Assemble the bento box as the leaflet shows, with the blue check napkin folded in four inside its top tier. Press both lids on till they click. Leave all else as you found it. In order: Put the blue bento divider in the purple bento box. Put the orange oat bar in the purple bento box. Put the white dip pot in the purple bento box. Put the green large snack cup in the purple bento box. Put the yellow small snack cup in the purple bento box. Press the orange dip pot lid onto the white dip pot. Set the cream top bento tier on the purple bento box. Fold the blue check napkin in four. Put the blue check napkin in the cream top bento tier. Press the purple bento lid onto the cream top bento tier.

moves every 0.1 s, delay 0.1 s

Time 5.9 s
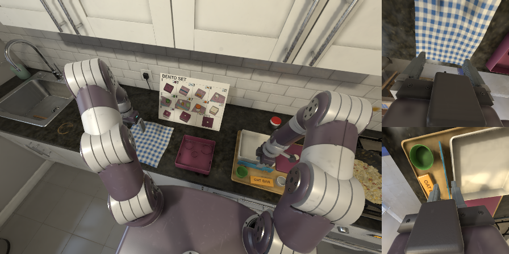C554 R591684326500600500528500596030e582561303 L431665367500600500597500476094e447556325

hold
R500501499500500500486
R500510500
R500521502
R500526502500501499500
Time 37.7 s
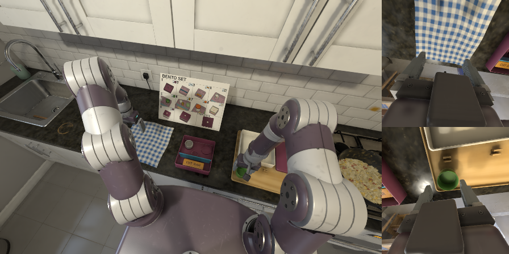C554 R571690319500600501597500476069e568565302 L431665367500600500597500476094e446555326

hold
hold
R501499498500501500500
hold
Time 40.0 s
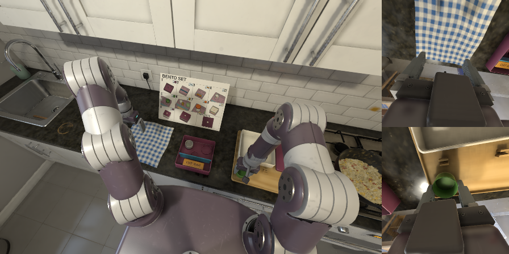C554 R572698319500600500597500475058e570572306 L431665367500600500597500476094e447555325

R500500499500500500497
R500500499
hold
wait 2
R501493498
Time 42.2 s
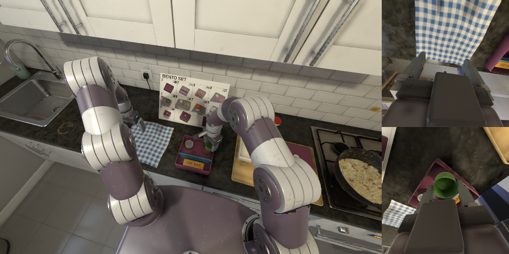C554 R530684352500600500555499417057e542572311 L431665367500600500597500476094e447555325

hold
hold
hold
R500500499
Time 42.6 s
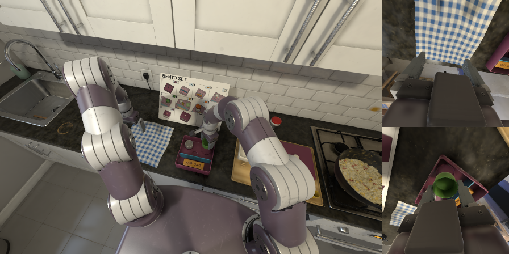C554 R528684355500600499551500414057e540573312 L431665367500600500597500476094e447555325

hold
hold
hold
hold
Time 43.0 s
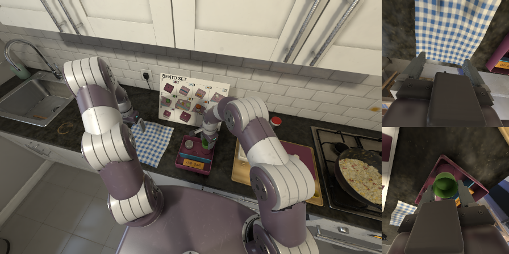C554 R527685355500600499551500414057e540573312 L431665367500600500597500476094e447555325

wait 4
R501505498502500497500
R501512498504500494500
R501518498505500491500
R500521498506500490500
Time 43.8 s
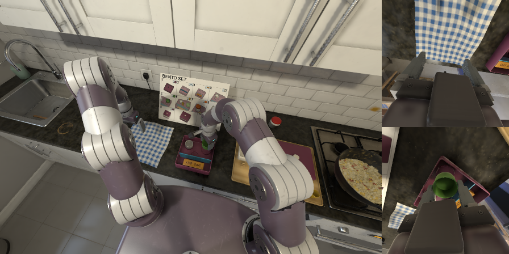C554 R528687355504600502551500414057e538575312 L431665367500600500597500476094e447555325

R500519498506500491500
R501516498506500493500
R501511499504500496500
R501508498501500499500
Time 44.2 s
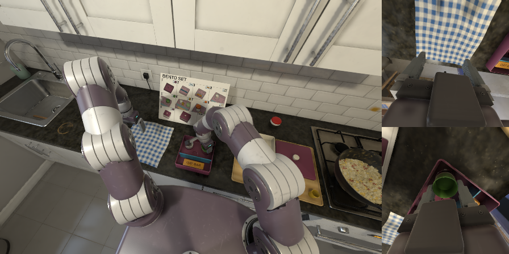C554 R528696354517598510551500414057e533581312 L431665367500600500597500476094e447555325

R499505497498500503500
R497502497496500507500
R499501498494500511500
R502503499492500513500
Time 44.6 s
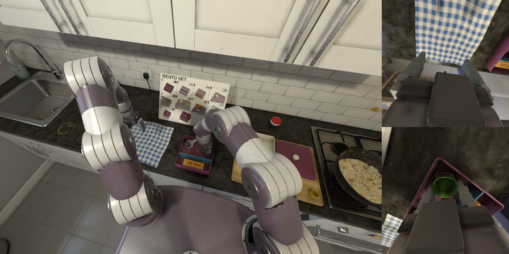C554 R527698354514599508551500414058e533583313 L431665367500600500597500476094e447555325

R503502500494500510500
hold
R500499499500500501497
R500499499501500500500
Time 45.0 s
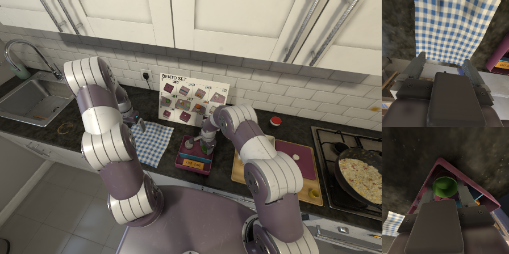C554 R527699354500600500551500414057e538584316 L431665367500600500597500476094e446555325

R501499499501500500497
R501499499
hold
hold
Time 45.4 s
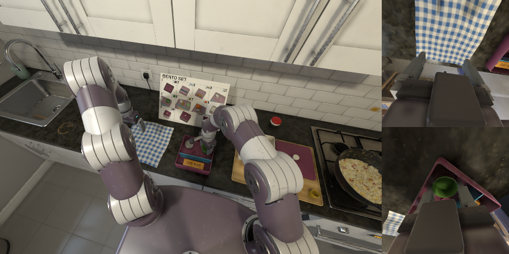C554 R527699354500600501551500414057e539584316 L431665367500600500597500476094e447555325

hold
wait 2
R501499498500500500506
hold
hold
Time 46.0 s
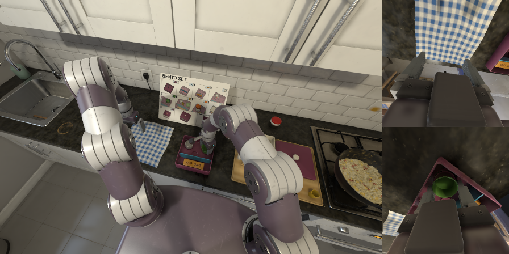C554 R527699354500600500551500414063e539584316 L431665367500600500597500476094e447555325

hold
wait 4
R501482499
R503466498500499500500
R517468491500497500500
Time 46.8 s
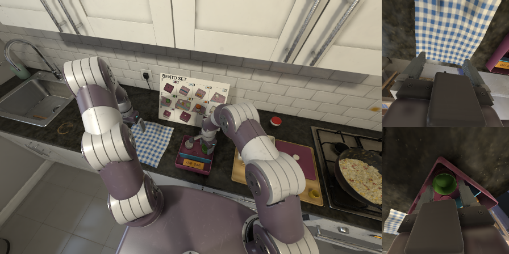C554 R527694354500600501551500414063e539581315 L431665367500600500597500476094e447555325

R534479482500496500500
R545489478500495500500
R549496476499494499500
R550499475499494499500
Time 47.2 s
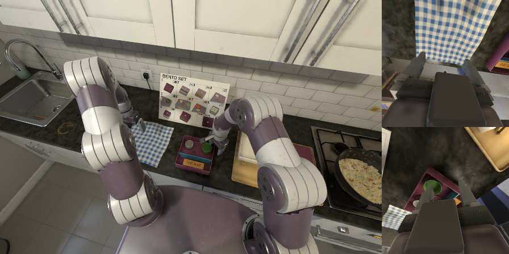C554 R542687347500600501556501417063e547570311 L431665367500600500597500476094e447555325

R550499475500494499497
R550500475500495499500
R550500475500495499497
R550499475500494499500
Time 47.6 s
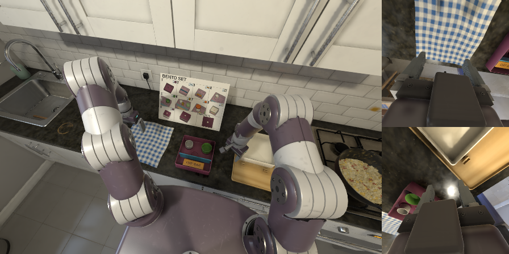C554 R562687337500600501563501422057e560566308 L431665367500600500597500476094e447555325

R551500475499494499497
R551500475499495499500
R550500475500495499497
R550500474500494499500
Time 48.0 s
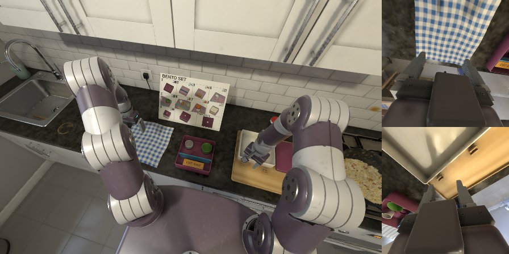C554 R583687327500600501569501428051e574564303 L431665367500600500597500476094e446555325

R551500474499494499497
R551499475499495499500
R551499475500495499500
R551500474500494499500
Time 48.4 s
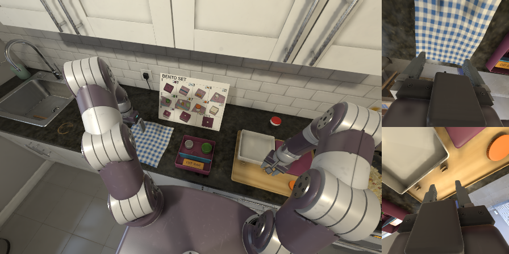C554 R604687317499600501575501434048e589564297 L431665367500600500597500476094e446555325

R550500474499494499500
R551499474499495499500
R551499474499495499500
R551500475499494498500
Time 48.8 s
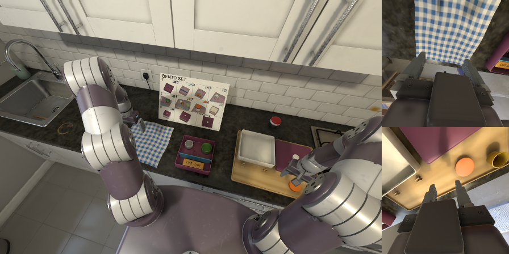C554 R625687307499600501580501440048e602565288 L431665367500600500597500476094e446555326

R550500475500494498500
R549500475500494499500
R547501476499495499500
R535506481499496499500
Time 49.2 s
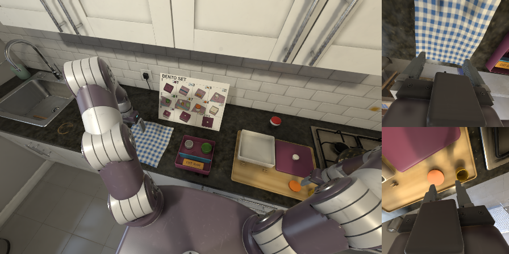C554 R646687297499600501585501447048e613569280 L431665367500600500597500476094e446555326

R522510488499497499500
R511507494500498499500
hold
hold
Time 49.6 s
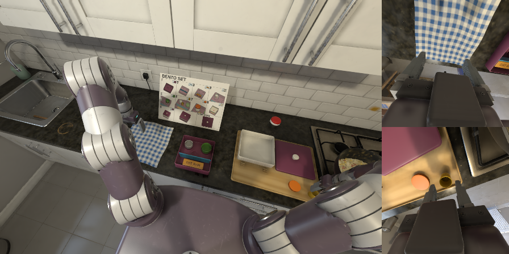C554 R654690293500600501587501450048e619574276 L431665367500600500597500476094e446555326

hold
hold
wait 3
R499499500
hold
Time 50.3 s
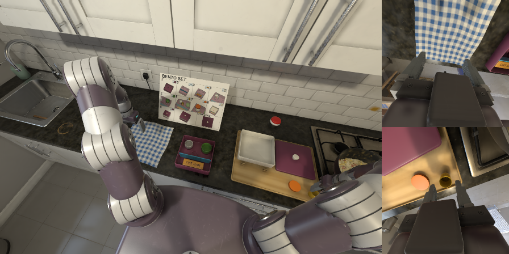C554 R654690293500600500587500450048e619574276 L431665367500600500597500476094e446555326

R499499500
hold
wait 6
R500506499
R501514499
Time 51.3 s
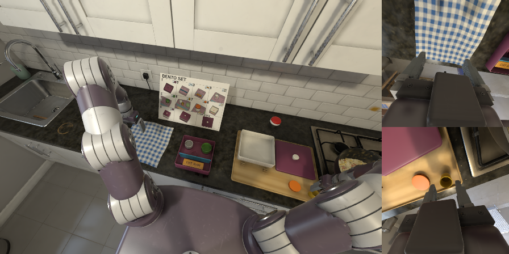C554 R654690293500600501587500450048e619574276 L431665367500600500597500476094e446555326

R501518499
R501516500499500500497
R500511499
R500506499
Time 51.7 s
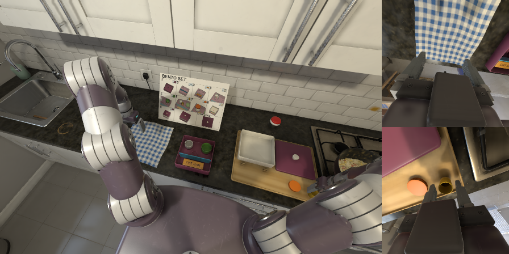C554 R654698293500600499587500450045e621580278 L431665367500600500597500476094e446555326

R500502499501500500497
hold
R499499499500500500497
hold
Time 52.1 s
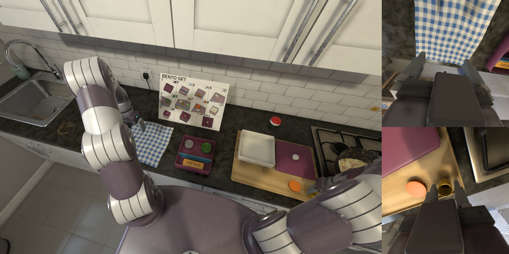C554 R655699293500600500587500450039e622582278 L431665367500600500597500476094e446555326

R499499500500500499497
hold
R499499499500500500497
hold
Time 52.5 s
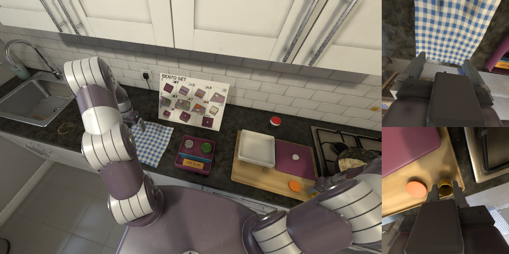C554 R654699293500600500587500450035e621581278 L431665367500600500597500476094e446555326

R500499499500500500497
hold
R500499499500500500497
R498494500
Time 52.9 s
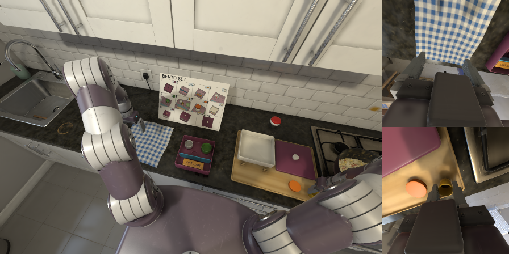C554 R654699293500600500587500450034e621581278 L431665367500600500597500476094e446555326

R494483501
R487472504500499500500
R475467508500498500500
R463470512500498500500
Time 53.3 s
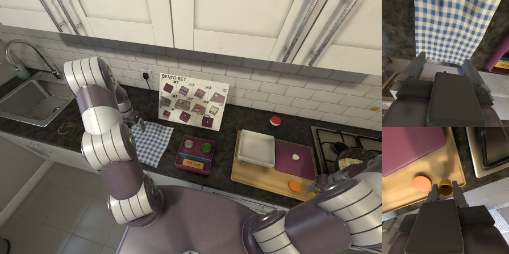C554 R651691295500600500587499451034e618576278 L431665367500600500597500476094e446555326

R454481516500497501500
R451492518500497501500
R449498518500497501500
R449500519
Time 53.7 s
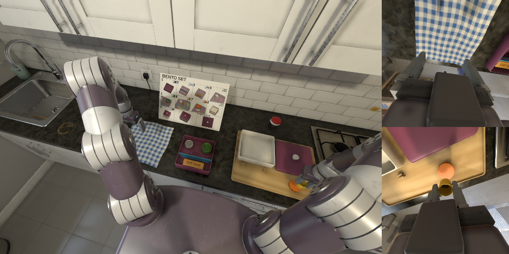C554 R632684302501600499589499455034e607565282 L431665367500600500597500476094e446555326

R448500518501498501500
R448500518501497501500
R449500519501497501500
R448501519500497501500
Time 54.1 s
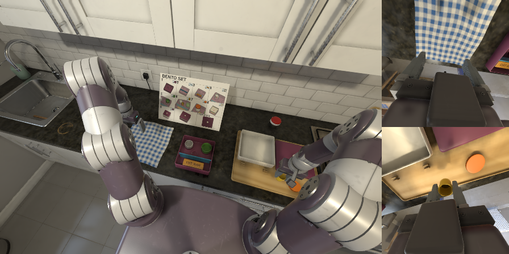C554 R610684310501600500591499458034e595561289 L431665367500600500597500476094e446555326

R448501518500497501500
R448500518501497501500
R448500518501497501500
R448501518
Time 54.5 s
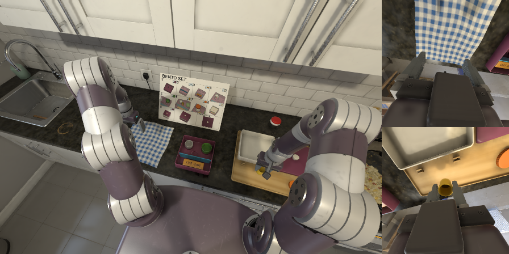C554 R591684317501600499592499461034e581560296 L431665367500600500597500476094e446555325

R448501519500498502500
R449500519501497502500
R448500518501497501500
R448500518500497501500
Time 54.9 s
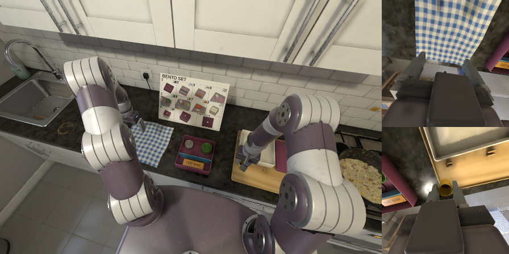C554 R567684326501600500594499465034e566561302 L431665367500600500597500476094e447555325

R448500518500497502500
R449500518501497502500
R449500518
R449500518500498501500
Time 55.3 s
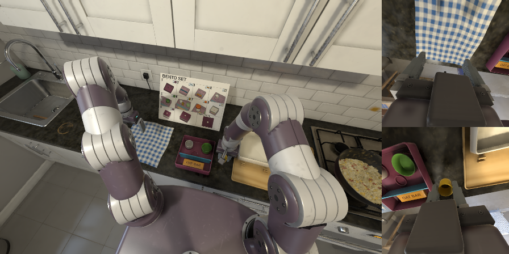C554 R546685334501600500595499469034e552563305 L431665367500600500597500476094e447555325

R449500518500497501500
R449500518501497501500
R449500518501497501500
R454500516
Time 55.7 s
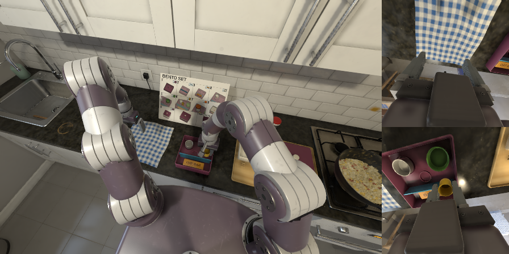C554 R524685342501600500596499473034e539568306 L431665367500600500597500476094e447555325

R465499512500498502500
R477499508
R489500503
hold
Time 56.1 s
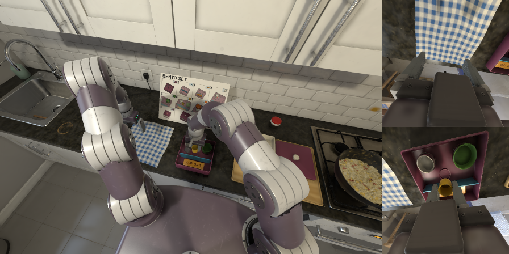C554 R511685347500600500597500475034e531572308 L432665367500600500597500476094e447555325

hold
hold
R501499499
hold
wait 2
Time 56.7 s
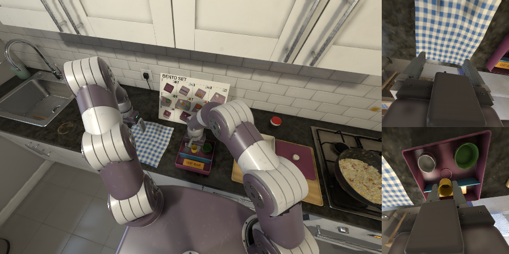C554 R511685347500600500597500475034e530573308 L431665367500600500597500476094e447555325

hold
hold
R502499498
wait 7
R501500499
R501505499504500499500
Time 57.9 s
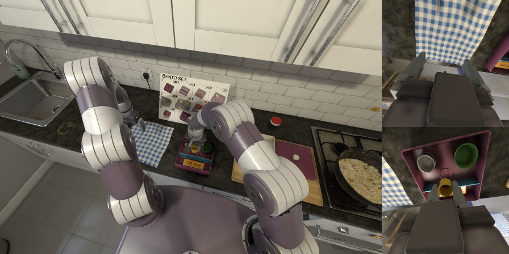C554 R511685347500600500597500475034e530573308 L431665367500600500597500476094e447555325

R501511499508500497500
R501517499512500496500
R501522499514500496500
R500520499513500497500
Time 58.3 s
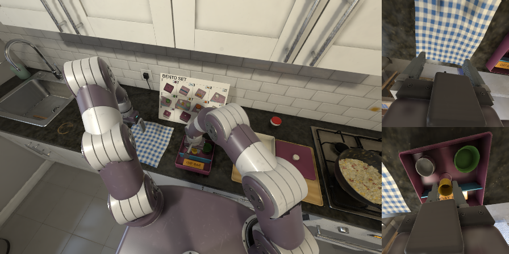C554 R511691347505599513597499475034e528575307 L431665367500600500597500476094e447555325

R500515499511500498500
R500510499
R501507498
R501505497495500502500
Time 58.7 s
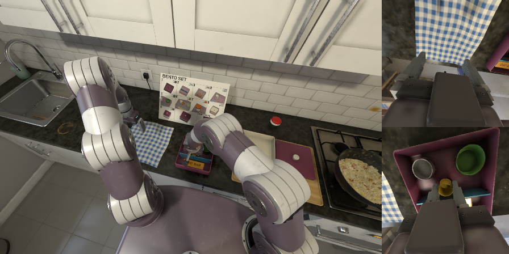C554 R511697348507597524597499475034e525581304 L431665367500600500597500476094e447555325

R501503496488500503500
R501502499484500504500
R501502501483500504500
R501502500489500504500
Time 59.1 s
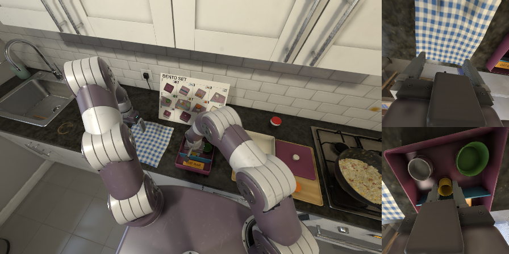C554 R511699347503600507597499475035e526581310 L431665367500600500597500476094e447555325

hold
hold
hold
hold
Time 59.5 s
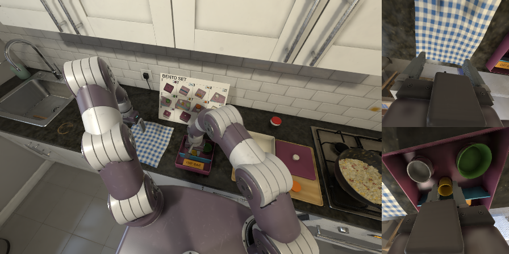C554 R511699348500600500597500475034e528583313 L431665367500600500597500476094e447555325

hold
R501500498500500500506
hold
hold
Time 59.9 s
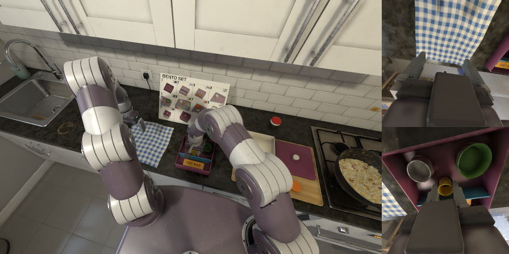C554 R511699347500600500597500475041e528583313 L431665367500600500597500476094e447555325

hold
hold
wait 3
R501488499
R503477498500499500500
